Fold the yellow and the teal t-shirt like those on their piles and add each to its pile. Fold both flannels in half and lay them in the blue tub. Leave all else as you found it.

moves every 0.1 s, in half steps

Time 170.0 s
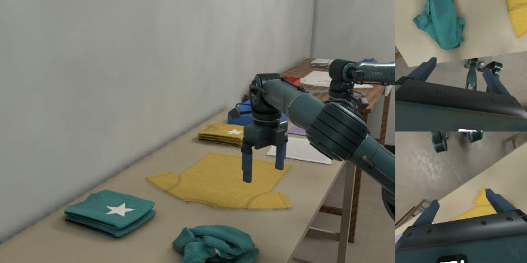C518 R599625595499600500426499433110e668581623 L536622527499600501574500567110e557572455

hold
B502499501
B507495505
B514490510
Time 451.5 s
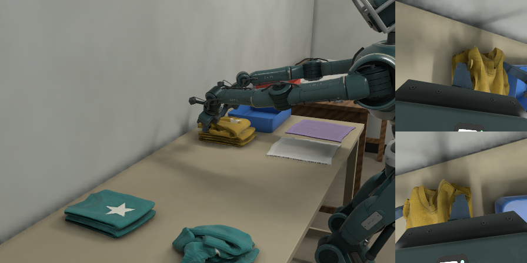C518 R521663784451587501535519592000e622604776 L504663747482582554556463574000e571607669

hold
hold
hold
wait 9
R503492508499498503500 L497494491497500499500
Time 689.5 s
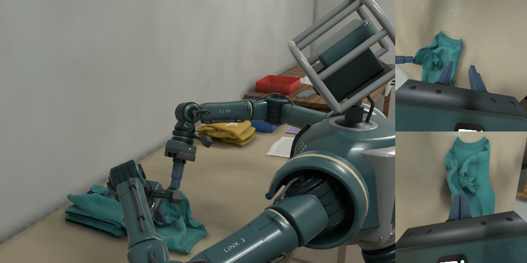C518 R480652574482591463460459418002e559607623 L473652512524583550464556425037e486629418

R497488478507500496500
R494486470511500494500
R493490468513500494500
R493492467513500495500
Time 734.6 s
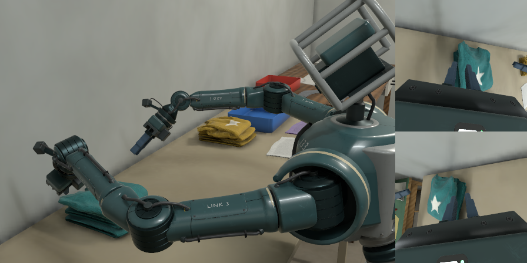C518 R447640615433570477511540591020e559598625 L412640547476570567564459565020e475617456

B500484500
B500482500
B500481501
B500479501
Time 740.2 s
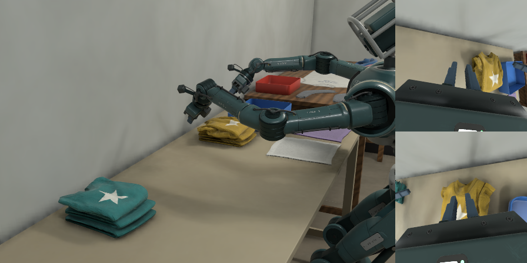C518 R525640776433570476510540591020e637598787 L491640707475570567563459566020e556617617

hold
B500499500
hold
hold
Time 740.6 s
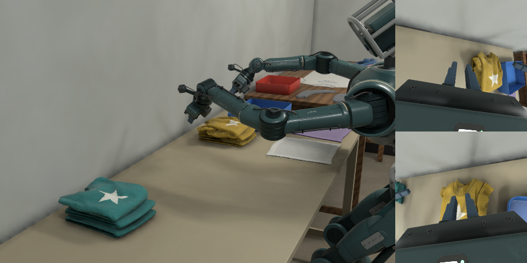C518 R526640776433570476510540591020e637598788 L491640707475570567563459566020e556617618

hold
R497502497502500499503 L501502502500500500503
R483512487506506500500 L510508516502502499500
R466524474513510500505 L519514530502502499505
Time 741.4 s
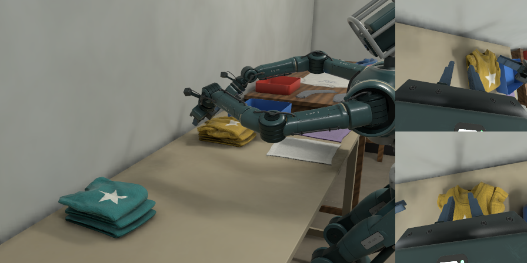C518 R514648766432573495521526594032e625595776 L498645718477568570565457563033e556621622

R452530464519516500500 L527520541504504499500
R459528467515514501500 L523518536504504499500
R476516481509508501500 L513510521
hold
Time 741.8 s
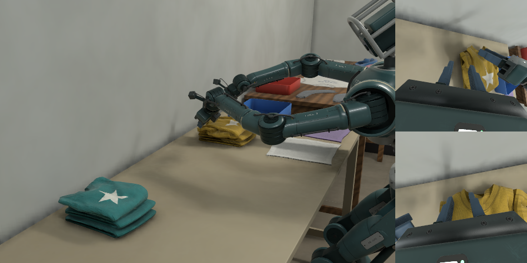C518 R505654760432573510530516594036e615597763 L502648725480566572566455560036e557624626

hold
L498500501
hold
hold
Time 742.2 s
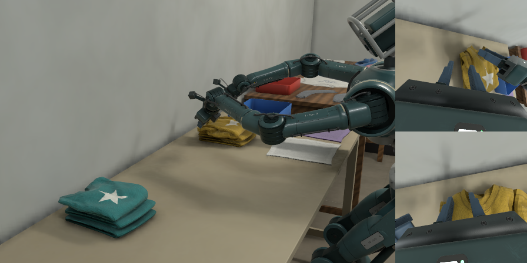C518 R505654760432572510530516594036e615596763 L502648725479566572566455560036e557624626

R500500500500500500505
R496504499
R493508498501500497500
R492510496501502497500
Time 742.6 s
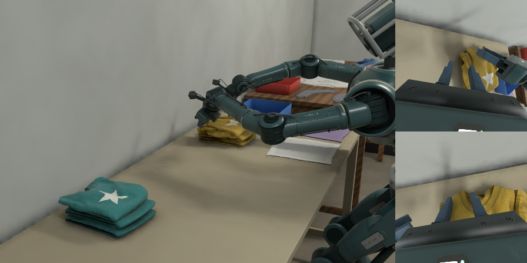C518 R505654760432573510530515594041e615598762 L502648726479566572566455560036e557624626

R492508496502502499500
R492506496502502499500
R493506498502502499505
R492508496
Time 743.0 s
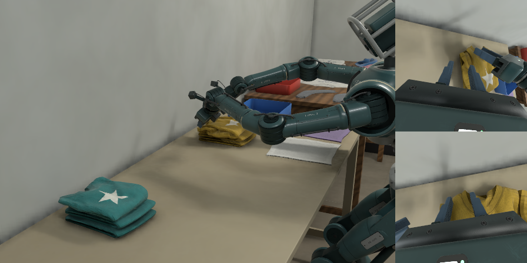C518 R503656759433573512532514594044e613599759 L502648726479566572566455560036e557624626

R493510498502502499500
R494510500
R494510500502500499500
R494510500502502499500
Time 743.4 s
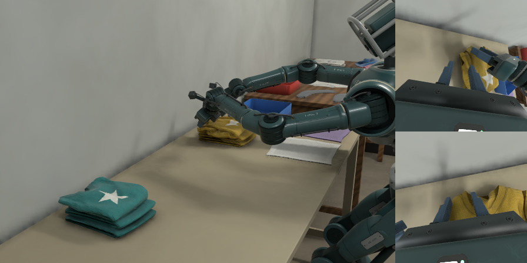C518 R502658759433573513533513594046e611602756 L502648726479566572566455560036e557624626

R493510498502502499500
R493510498502502499500
R493510498502502499500
R496510499
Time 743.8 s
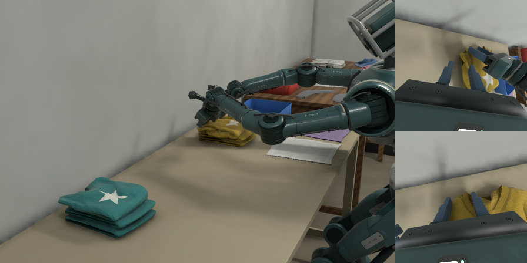C518 R500660759434574515534511593046e610605753 L502648726479566572566455560036e557624626

R496510501502500499500
R496510501502502499500
R496510501502502499500
R496512499
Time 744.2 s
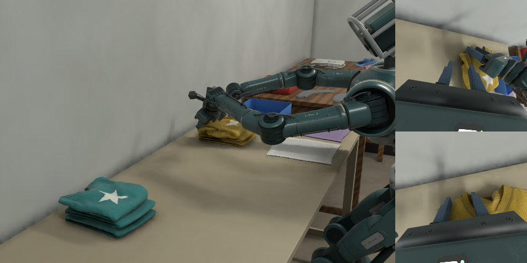C518 R499662759435574517535510593046e609607750 L502648725479566572566455560036e557624626

R497512499502500499500
R500500500500500500500
hold
R500502500
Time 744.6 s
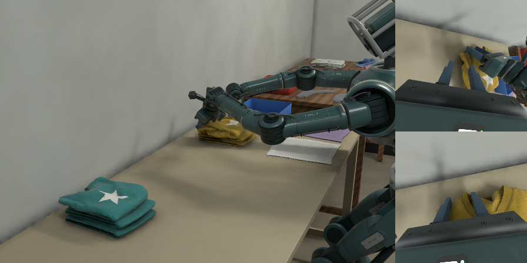C518 R499662759435574518535509593046e609607750 L502648726479566572566455560036e557624626

hold
hold
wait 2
R500502500499500498491
hold
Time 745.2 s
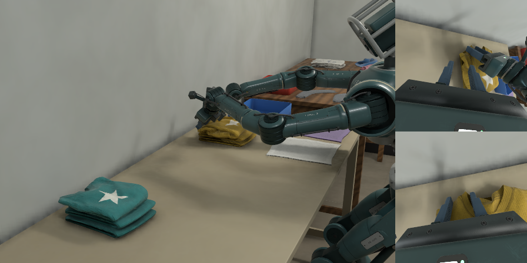C518 R499662759435574518535509593038e609607749 L502648726479566572566455560036e557624626

R499500498
R501498497
R500498500498500501493
hold
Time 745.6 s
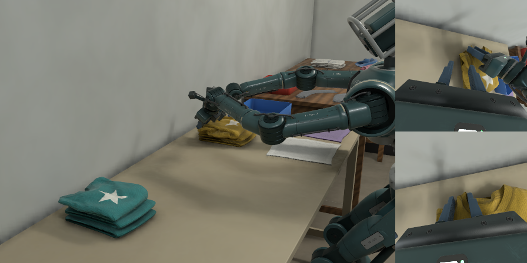C518 R499662759435574517535510593030e609607750 L502648725479566572566455560036e557624626

R501500502
hold
R500500500500500500491
hold
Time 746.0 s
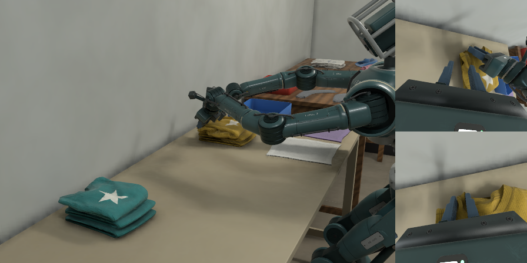C518 R499662759435574517535510593021e609607750 L502648726479566572566455560036e557624626

hold
hold
R500498500500500500492
hold
R500500500
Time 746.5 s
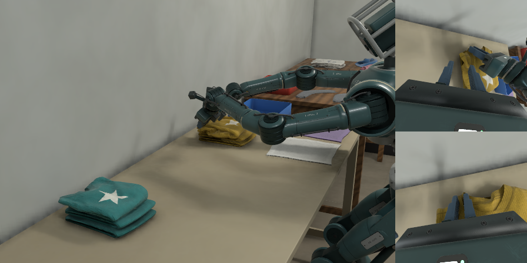C518 R499662759435574517535510593013e609607750 L502648725479566572566455560036e557624626

hold
R500502500500500500495
hold
R500500500
hold
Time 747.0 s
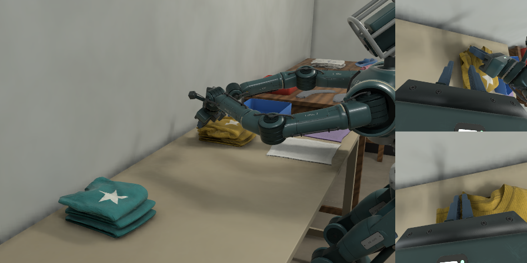C518 R499662759435574517535510593007e609607750 L502648726479566572566455560036e557624626

R500500500500500500495
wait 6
R500500500
hold
hold
R503488501494494502500
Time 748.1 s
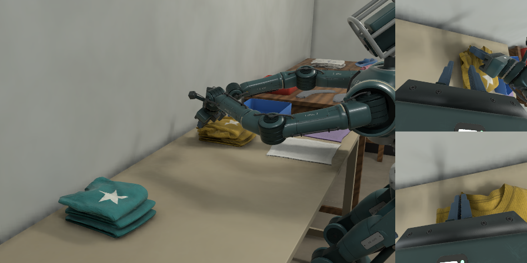C518 R499662759435574517535510593003e609607750 L502648726479566572566455560036e557624626

R504474505489488504500
R506466506485484505500
R508466504483484506500
R510466505481484507500
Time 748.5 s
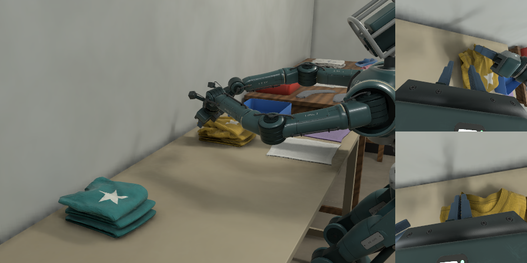C518 R501656760431573503526520595003e613604759 L502648726479566572566455560036e557624626

R513466506479482507500
R513470506479482507500
R513472506479482505500
R515474507480482505500
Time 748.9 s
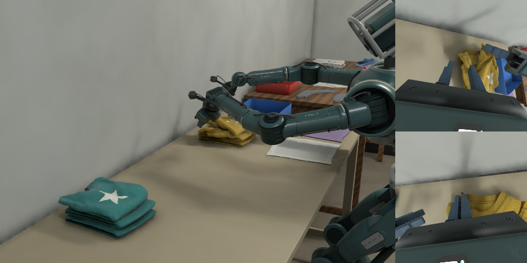C518 R503649761429568483512535593003e617606767 L502648726480566572566455560036e557624626

R516476509481484507500
R513480508483486506500
R513484506484486503500
hold
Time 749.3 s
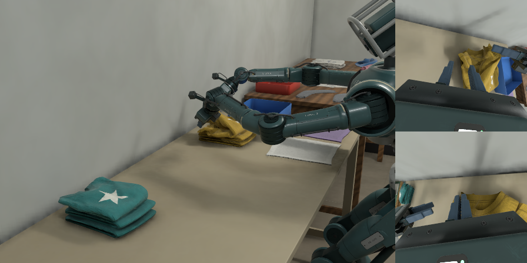C518 R507645763429563467501547588003e620609771 L502648726479566572566455560036e557624626

hold
hold
R500500500
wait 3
R500500500498500501500 L500500500500500500506
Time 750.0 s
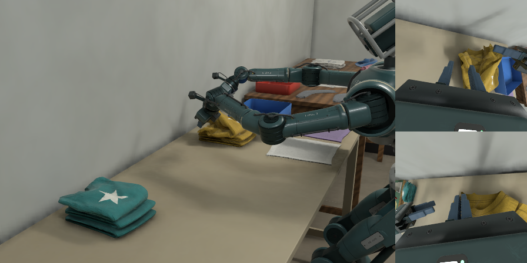C518 R507645763430563466500548588003e620609771 L502648726479566572566455560036e557624626

L501500504
L503500508498498501500
L503502509
L503502509496498501500
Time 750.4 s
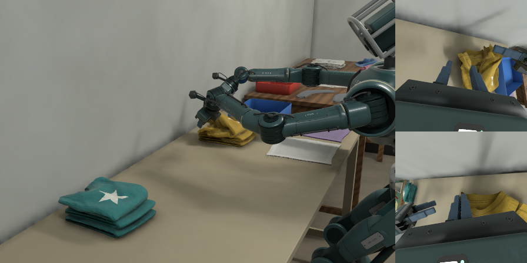C518 R507645763430562466500548587003e620609771 L503648727479567571566456561042e557623627

L503502509
L504500511499498503500
L503502509499498503500
L504502511496498501500
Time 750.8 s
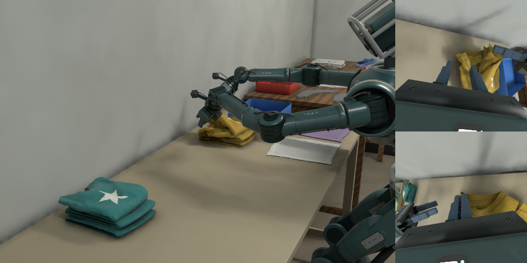C518 R507645763430562466500548587003e620609771 L503649729477568570566458563042e557623629

L503502509496496501508
L503502509
L503504509498498501500
L503504509496498501500
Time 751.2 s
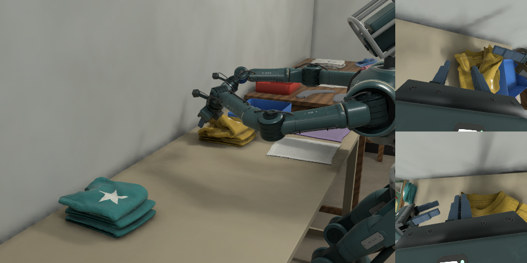C518 R507645763430562466500548587003e620609771 L504649731475569568565460565050e557622631

L503504509496498501500
L501502510496498501500
L501502510497496503500
L503504509
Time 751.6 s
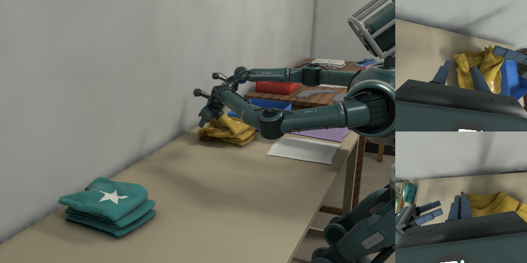C518 R507645763430562466500548587003e620609771 L504650733472571565564463567050e557621633

L504504511498498501500
L501504510496498501506
L501504510496496501500
L501506508496496501500
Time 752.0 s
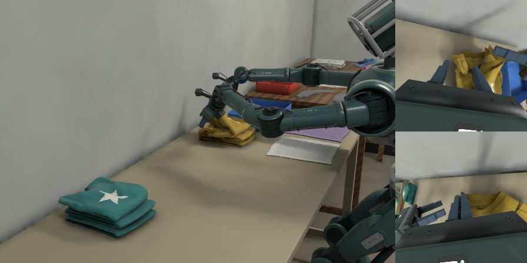C518 R507645763430562466500548587003e620609771 L505651735470572563563465569056e558621636

L501508508496498501500
L501508510496498501500
L501508510496496501500
L501506508497496503500
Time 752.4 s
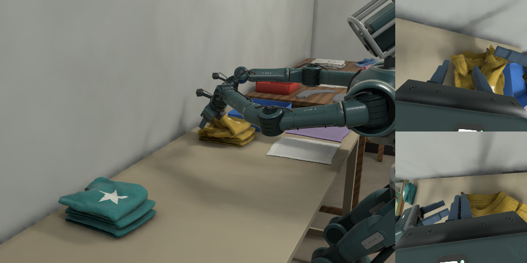C518 R507645763430562466500548587003e620609771 L505652737468573561562467572056e558621639

L501506508497498503500
L501508508496498501500
L500510506
L499510504498498501500
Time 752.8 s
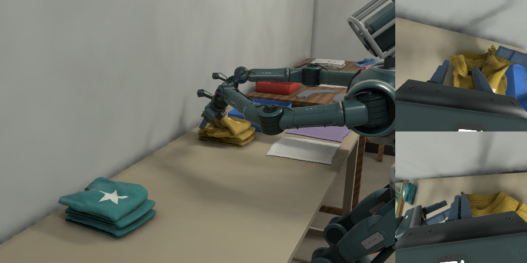C518 R507645763430562466500548587003e620609771 L505654739467574558561470573056e559621641

L499510504
L500510506498498501500
L498512507
L498510507498498501500
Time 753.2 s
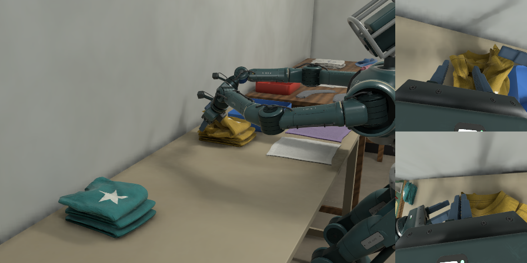C518 R507645763430562466500548587003e620609771 L505656740465575557560471574056e559621643

L499510504
L499510504499500503500
L497512503498500501500
L497510503498498501500
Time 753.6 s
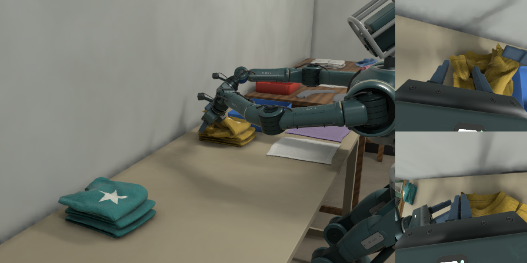C518 R507645763430562466500548587003e620609771 L504658741465575556560472575056e560622645

L499510503
L499512503
L497512503498498501500
L497512503
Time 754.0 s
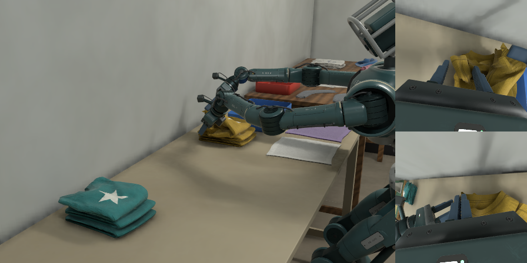C518 R507645763430562466500548587003e620609771 L504661742463575555559473576056e560622646

L499510504
L499508503
hold
hold
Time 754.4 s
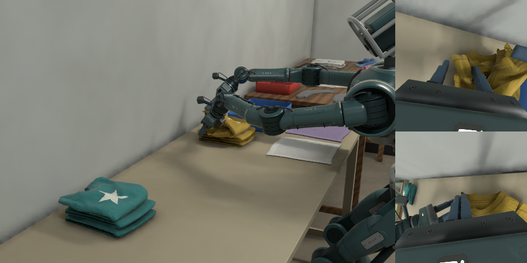C518 R507645763430562466500548587003e620609771 L504663742463575554559473576056e561623647

hold
L501500502500500500491
L501498502500500500482
L501498504
L502498506500502500490
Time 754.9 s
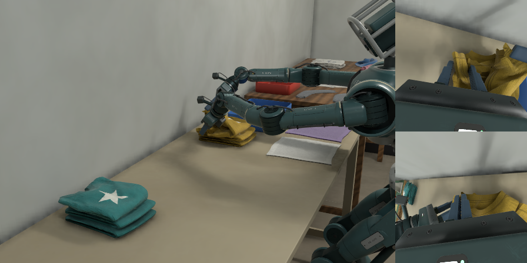C518 R507645763430562466500548587003e620609771 L504662743463575554559474576037e561623647

L504500505502502499490
L504498505502500499490
L501500504500500500490
L501498504500502500490
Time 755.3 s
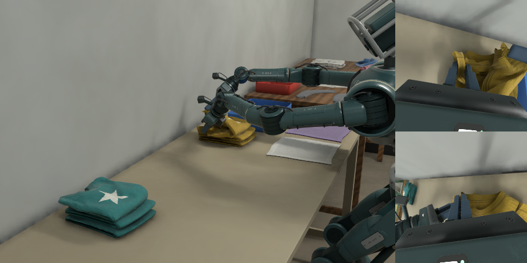C518 R507645763430562466500548587003e620609771 L504662744464575555560473576017e561623648

L503500503502502499491
L501500504502500499491
L502500506502500499495
hold
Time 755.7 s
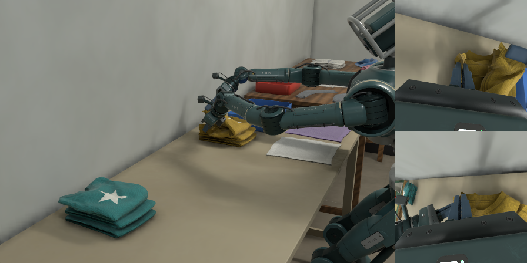C518 R507645763430562466500548587003e620609771 L505662745464574557560472575004e561623648

L503500503
hold
hold
L500502500500500500490
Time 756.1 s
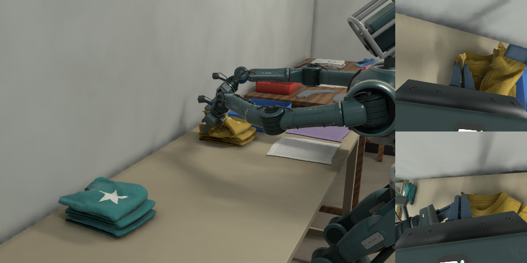C518 R507645763430562466500548587003e620609771 L505662745464574557560472575004e562623649

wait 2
L500500500
hold
L500498500500502500500
L501494502502504499500
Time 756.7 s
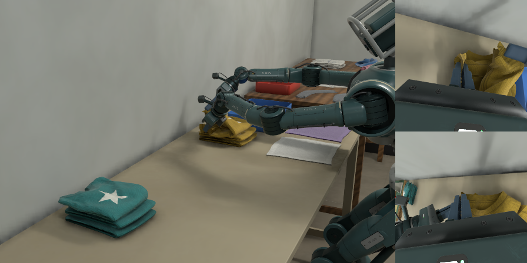C518 R507645763430562466500548587003e620609771 L505662745465574557561472574004e562623649

L499490504506504498500
L500488506506504498500
L500488506506504498500
L503488508508506499500
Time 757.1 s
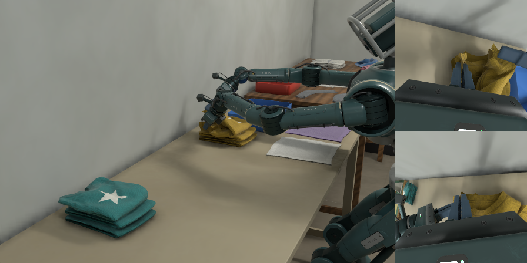C518 R507645763430562466500548587003e620609771 L505659746468572561562468571004e561623648

L503490509510508499500
L505494513512508498500
L505494513512508498500
L505496513510508499500
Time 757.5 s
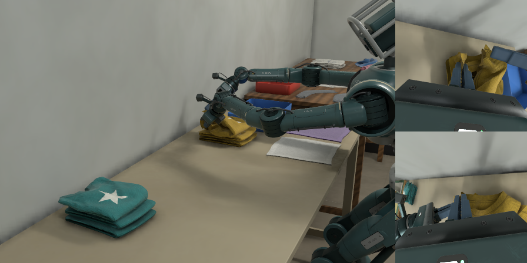C518 R507645763430562466500548587003e620609771 L506658749472567569566461564004e562625648

L505498513510508499500
L505500515510508499500
L505500513510508499500
L506500513509508497500
